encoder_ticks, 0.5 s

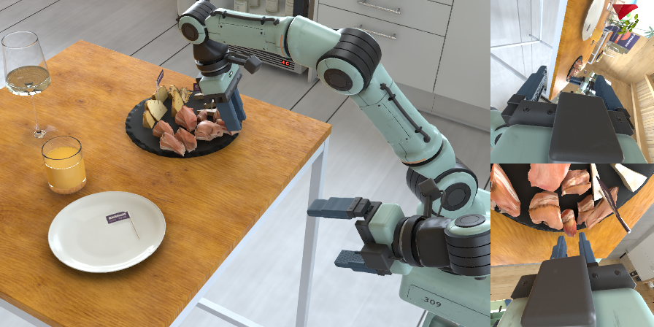R joints 42 13 -51 70 12 99 -14, 15 -592 41, -10 30 -95, -97 -23 3, 26. L joints -32 28 13 87 39 44 18, 306 -250 137, -10 -89 -45, 12 -46 88, 94. Torso joints 291. Camera 1014 -2 864, -68 -38 -63, -51 86 2
2525,2199,1466,2839,2187,3174,1886,26,1679,2361,2193,3033,2487,2552,2257,94,291

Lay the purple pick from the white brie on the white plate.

2385,2020,1550,2955,1924,3037,1686,24,1679,2362,2193,3033,2487,2551,2257,94,291
